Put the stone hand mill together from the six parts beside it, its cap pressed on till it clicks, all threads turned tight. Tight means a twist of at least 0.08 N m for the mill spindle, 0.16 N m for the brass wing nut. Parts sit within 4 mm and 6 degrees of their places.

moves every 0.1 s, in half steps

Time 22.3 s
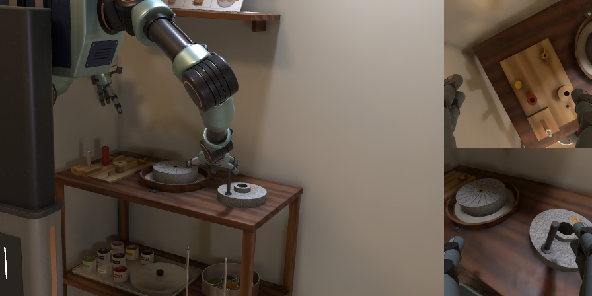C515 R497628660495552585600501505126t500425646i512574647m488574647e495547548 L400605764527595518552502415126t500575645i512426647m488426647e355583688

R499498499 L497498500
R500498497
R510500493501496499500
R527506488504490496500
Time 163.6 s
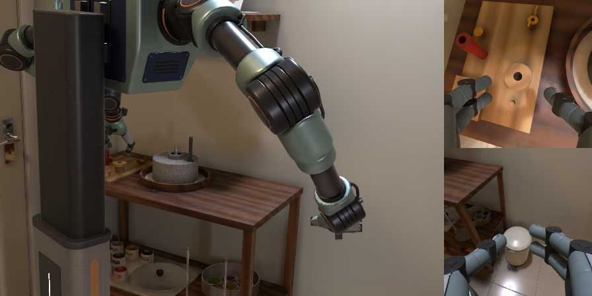C515 R573629558516547587599493485026t500478645i512521647m488521646e526540473 L413635722501587548593517467063t500540645i512460647m488460647e348547665

L502498501
hold
hold
hold
L498510510486486496500
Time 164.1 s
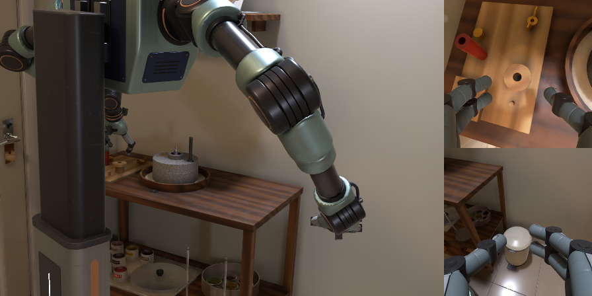C515 R573629558516547587599493485026t500478645i512521647m488521646e526540473 L413635723501587548593517467063t500540645i512460647m488460647e348547665

L499520522471472491500
L499530530462462487500
L499536535460458486500
L502536525470470489500
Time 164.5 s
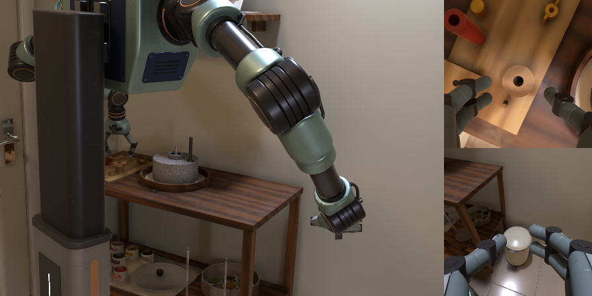C515 R573629558516547587599493485026t500478645i512521647m488521646e526540473 L413642728499597524600503491063t500540645i512460647m488460647e356557667

L501532512485486495500
L498526504496496498500
L499520502
L497510501
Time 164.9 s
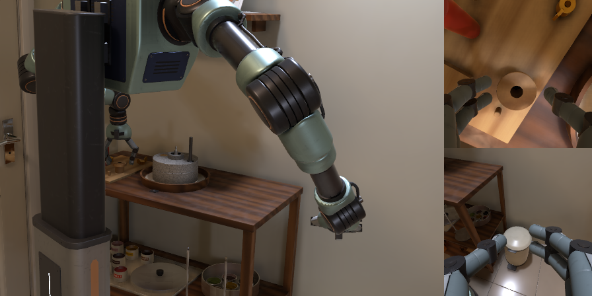C515 R573629558516547587599493485026t500478645i512521647m488521646e526540473 L414648730501599517600500497063t500540645i512460647m488460647e362564665

hold
hold
hold
Lt500495501i500505500m500505500
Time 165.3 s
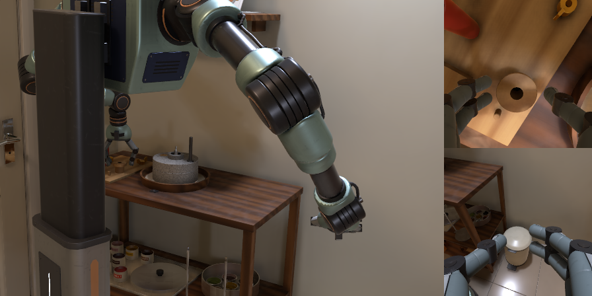C515 R573629558516547587599493485026t500478645i512521647m488521646e526540473 L413648730501598517600500497063t500540645i512460647m488460647e362564665

hold
Lt500495500i500505500m500505500
Lt500495500i500505500m500505500
Lt500495500i500505500m500505500
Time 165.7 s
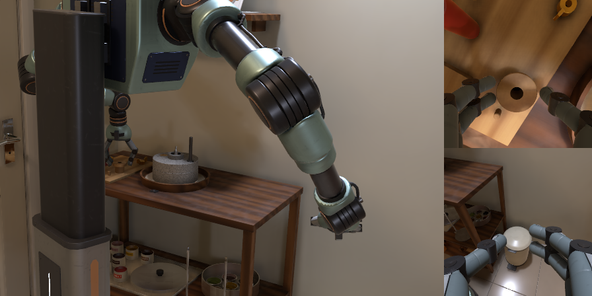C515 R573629558516547587599493485026t500478645i512521647m488521646e526540473 L413648730501598518600500497052t500535646i512466647m488466647e362564665

Lt500495500i500505500m500506500
Lt500494500i500505500m500506500
Lt500494500i500506500m500506500
Lt500499500i500506500m500501500
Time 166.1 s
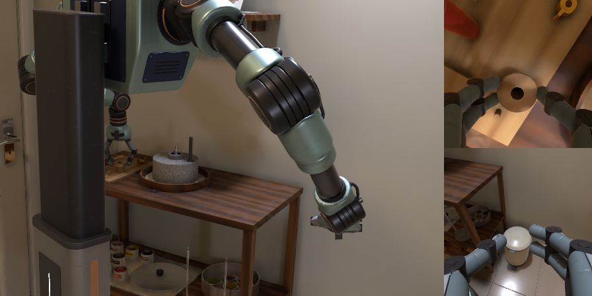C515 R573629558516547587599493485026t500478645i512521647m488521646e526540473 L413648730501598518600500497042t500530646i512470647m488470647e362564665

Lt500493498i500505499m500506499
Lt500486496i500509497m500511497
Lt500483495i500511497m500513497
L501488498
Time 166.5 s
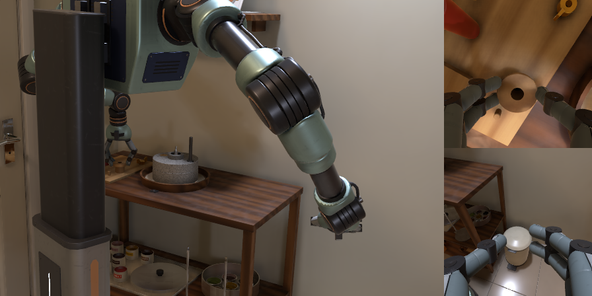C515 R573629558516547587599493485026t500478645i512521647m488521646e526540473 L413648730501598518600500497040t500529646i512473647m488471647e362564665

L503466499t500483495i500511497m500513496
L518446495500496500500m500514496
L543438487500494500500
L565436483500492500500
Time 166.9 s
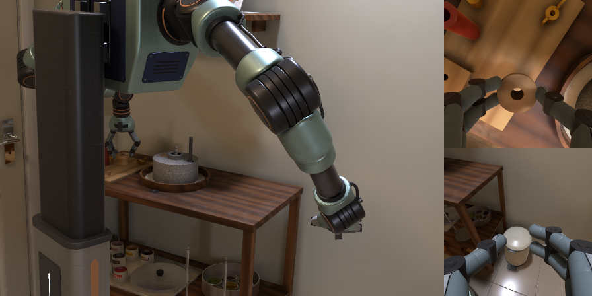C515 R573629558516547587599492485026t500478645i512521647m488521646e526540473 L418639729500598518600500499039t500528645i512473646m488472647e360560668

L580440479500490500500
L587446478500488500500t500482494i500512497m500515496
L587448478500488500500
L584448479500488500500t500481494i500513497
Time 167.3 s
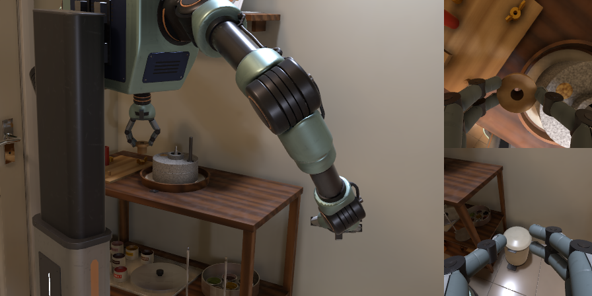C515 R573629558516547587599493485026t500478645i512521647m488521646e526540473 L434628725499598518600500507039t500528645i512473646m488472647e373572667

L584448479500488500500
L584450479500488500500
L582450478500488500500
L575462481500488500500
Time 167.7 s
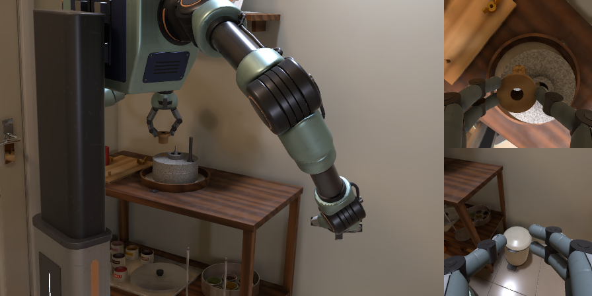C515 R573629558516547587599493485026t500478645i512521647m488521646e526540473 L455615720497598518599500517039t500528645i512473647m488471647e397583664

L563482483500490500500
L541506488500492500500
L518520495500494500500
L501520498500496500500
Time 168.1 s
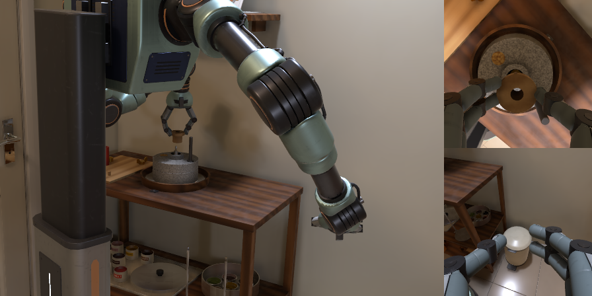C515 R574629558516547587599493485026t500478645i512521647m488521646e526540473 L466615718496598517597500524039t500528645i512473647m488471647e412586659

L496512500
hold
hold
hold
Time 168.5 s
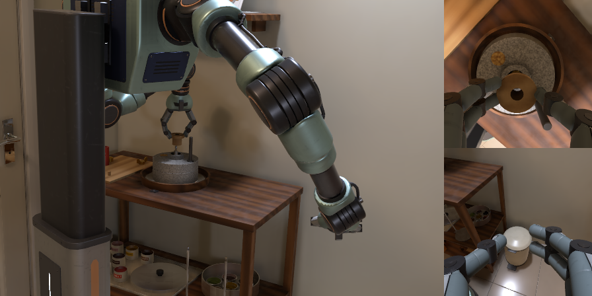C515 R573629558516547587599493485026t500478645i512521647m488521646e526540473 L466617718496598517597500524039t500528645i512473647m488471647e412586658

L497498501
L492500503
L491500505
L494500504
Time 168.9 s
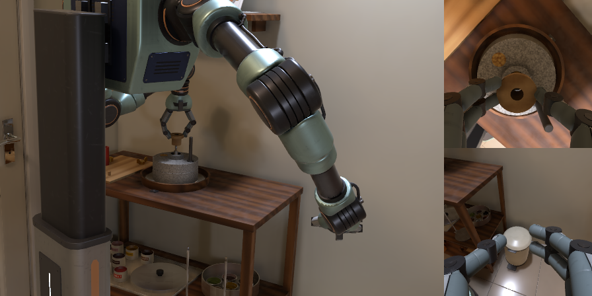C515 R574629558516547587599493485026t500478645i512521647m488521646e526540473 L465617718495598517597500524039t500528645i512473647m488471647e411586659

L497502503
L497504501
L498508499
L498510499
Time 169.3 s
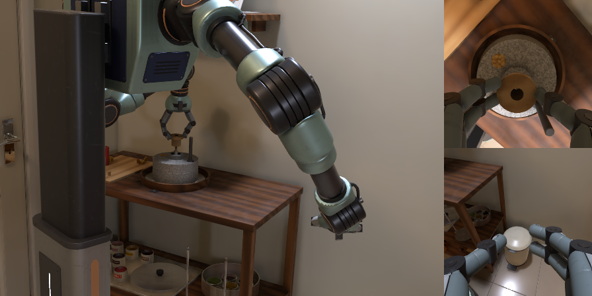C515 R574629558516547587599493485026t500478645i512521647m488521646e526540473 L465618719496598517597500524039t500528645i512473647m488471647e411586659

L496510498
L496508498
L498508499
L498510499
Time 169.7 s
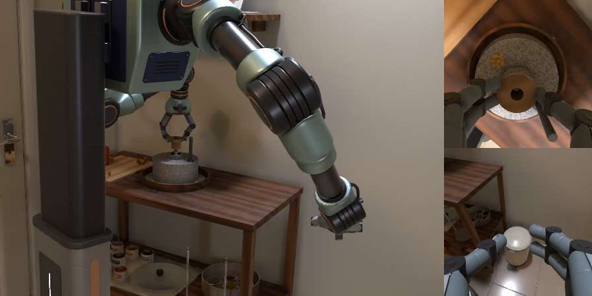C515 R573629558516547587599493485026t500478645i512521647m488521646e526540473 L465620719496598517597500524039t500528645i512473647m488471647e411587658

L498510499
L498508499
L496508498
L496510500
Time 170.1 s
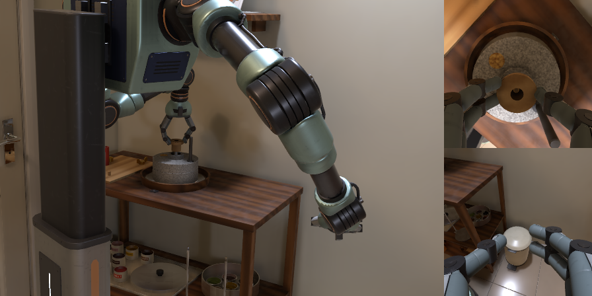C515 R574629558516547587599493485026t500478645i512521647m488521646e526540473 L465623718496598517597500524039t500528645i512473647m488471647e410587657

L497510501
L498508499
L498508499
L497508501
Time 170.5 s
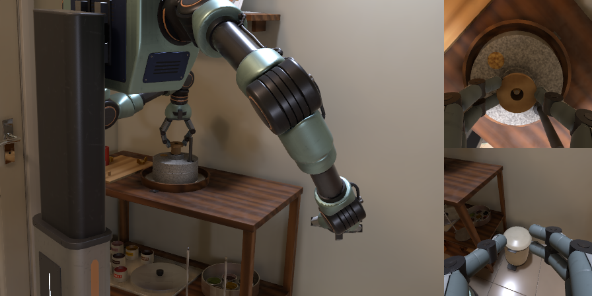C515 R573629558516547587599493485026t500478645i512521647m488521646e526540473 L465625718496598517597500524039t500528645i512473647m488471647e410587656

L497510501
L497510501
L497508501
L498508499
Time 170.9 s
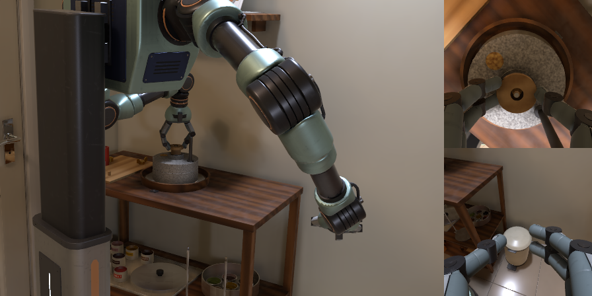C515 R574629558516547587599493485026t500478645i512521647m488521646e526540473 L465627718496598517597500524039t500528645i512473647m488471647e410587656

L498510499
L497510501
L497508501
L497508501
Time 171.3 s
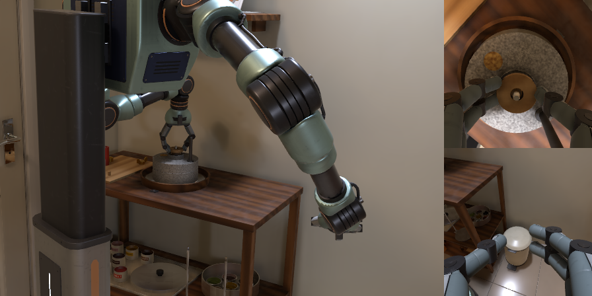C515 R574629558516547587599493485026t500478645i512521647m488521646e526540473 L465630718496598517597500524039t500528645i512473647m488471647e410588655

L498510499
L498510499
L497506501
L497502501
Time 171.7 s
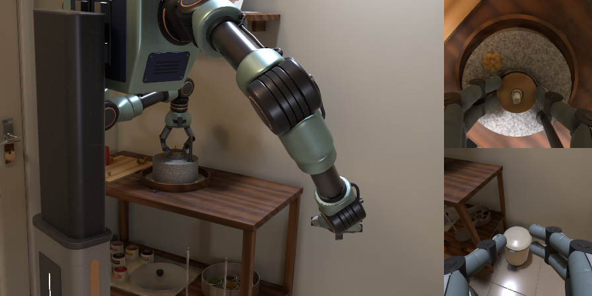C515 R574629558516547587599493485026t500478645i512521647m488521646e526540473 L465632718495598517597500524039t500528645i512473647m488471647e411588655

hold
hold
Lt500491498i500507499m500508499
Lt500499500i500501500m500501500
Lt500501500i500499500m500499500
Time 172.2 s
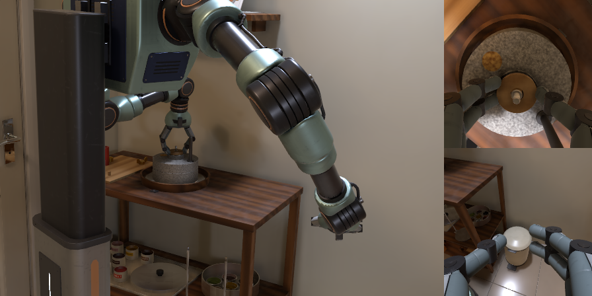C515 R574629558516547587599493485026t500478645i512521647m488521646e526540473 L465632718495598517597500524041t500529646i512472647m488470647e411588655

Lt500502500i500497500m500497500
Lt500503500i500496500m500496500
Lt500508500i500492500m500492500
Lt500509500i500491500m500490500
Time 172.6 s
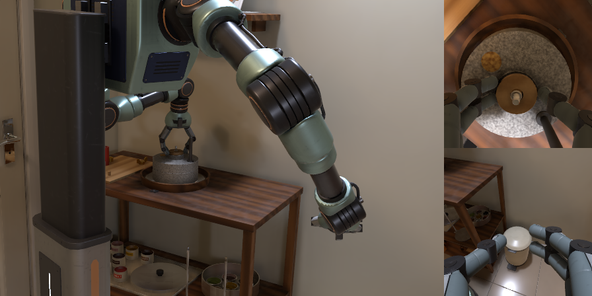C515 R574629558516547587599493485026t500478645i512521647m488521646e526540473 L465632719495598517597500524052t500535646i512466647m488465647e410588655

Lm500493500
Lm500498500
hold
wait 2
L498490499
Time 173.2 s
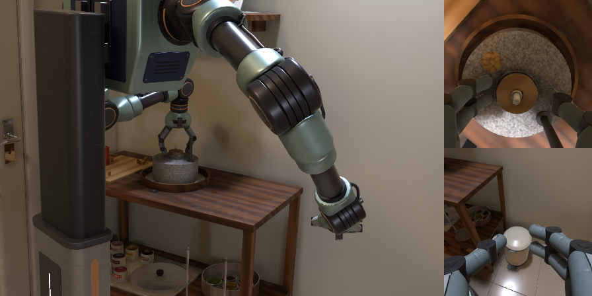C515 R574629558516547587599493485026t500478645i512521647m488521646e526540473 L465632718495598517597500524062t500540646i512461647m488460647e410588655

L498474499
L498464499
L496466500
L497476501
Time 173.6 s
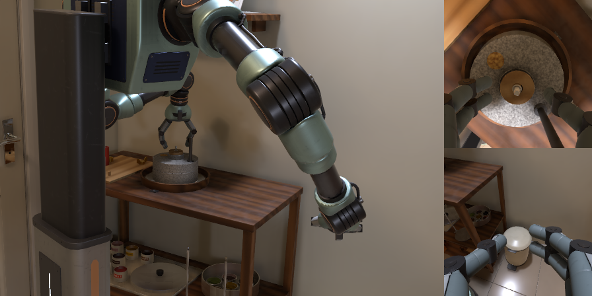C515 R574629558516547587599493485026t500478645i512521647m488521646e526540473 L465625718496598517597500524062t500540646i512461647m488460647e410587656

L497488501
hold
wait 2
B501502500
B503506501
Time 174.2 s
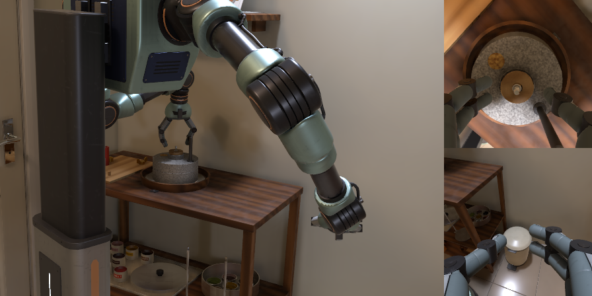C515 R573629558516547587599493485026t500478645i512521647m488521646e526540473 L465624719496598517597500524062t500540646i512461647m488460647e410587657

B504508502
hold
hold
hold
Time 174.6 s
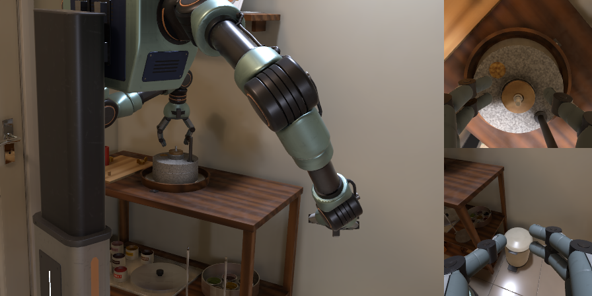C515 R573629562516547587599492486026t500478645i512521647m488521646e526540476 L463625722496598517597500525062t500540646i512461647m488460647e409587659

hold
hold
hold
hold
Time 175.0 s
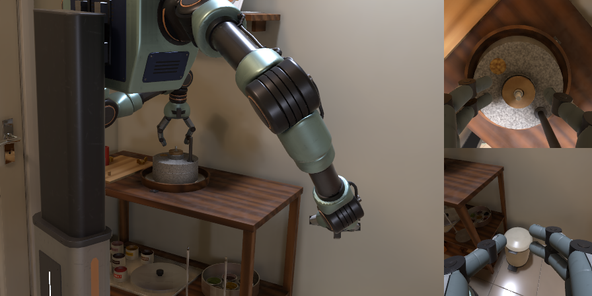C515 R573629560516547587599493486026t500478645i512521647m488521646e526540475 L464624721495598517597500525062t500540646i512461647m488460647e409587659

hold
hold
hold
L482502510505512503500t500496500i500504500m500504500
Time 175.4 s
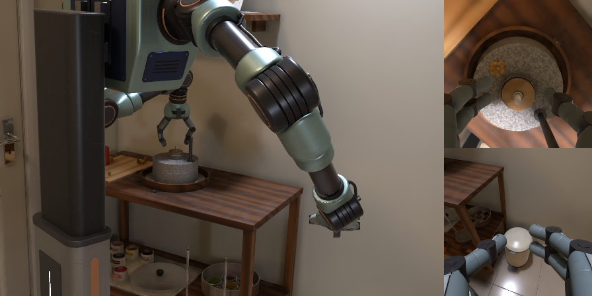C515 R573629561516547587599493486026t500478645i512521647m488521646e526540475 L463624721496598517597500525062t500540646i512461647m488460647e409587659

L465508524510524507500t500488500i500512500m500512500
L446514537514536509500t500488500i500512500m500512500
L433516546517546510500t500490500i500511500m500512500
L425518553520552514500t500495499i500504499m500504499
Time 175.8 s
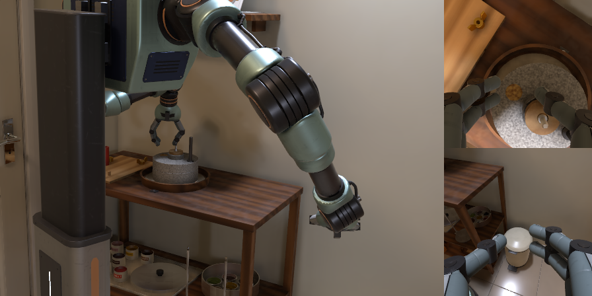C515 R573629561516547587599493486026t500478645i512521647m488521646e526540475 L453627729495596528600506499039t500528646i512472647m488472647e397585661

L425520553520552514500t500497500i500504500m500503500
L423520553521554512500t500495499i500505499m500504499
L425518549521554512500t500490497i500508498m500508498
L429518549521550512500t500501500i500501500m500501500
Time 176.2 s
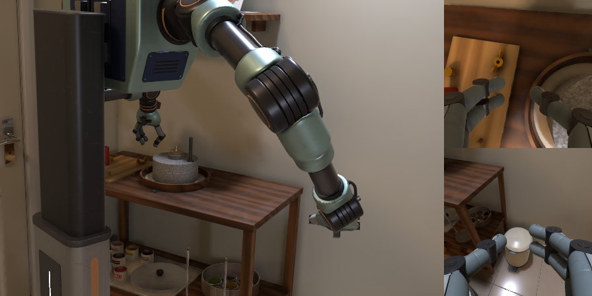C515 R573629561516547587599493486026t500478645i512521647m488521646e526540475 L439631740499591542592517466030t500523645i512477646m488476646e376577664

L437520546519546511500i500498501
L460522534514536509500t500505502
L483522523510526507500
L497514512i500499500
